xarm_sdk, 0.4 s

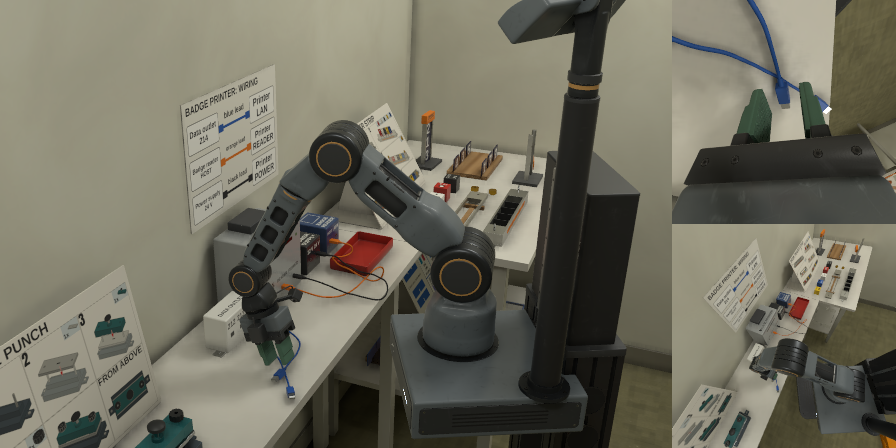R 415 -102 45, -27 16 -95, -82 48 32, 34. Base. Camera 390 1293 978, -6 -91 -41, -100 7 0
arm.set_servo_cartesian([414.6, -101.9, 45.0, 161.4, 0.0, -120.7])
arm.set_gripper_position(304)
base.move(0.0, 0.0, 0.0)

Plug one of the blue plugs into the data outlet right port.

arm.set_servo_cartesian([414.9, -101.5, 34.6, 161.5, 0.0, -120.9])
